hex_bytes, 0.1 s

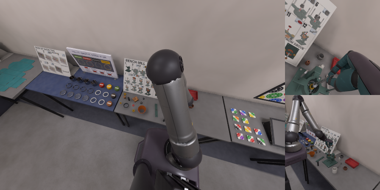R 282 676 384, 4 100 8, 35 -9 93, 0, tips 15 40 125, 16 55 126, 7 45 63, -10 42 56, -22 41 51. Base. Camera 1716, 0 85 52, 100 0 0

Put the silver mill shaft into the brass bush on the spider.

8037FF811800800800FF1800800800800800800800800800800800800800800800800800800
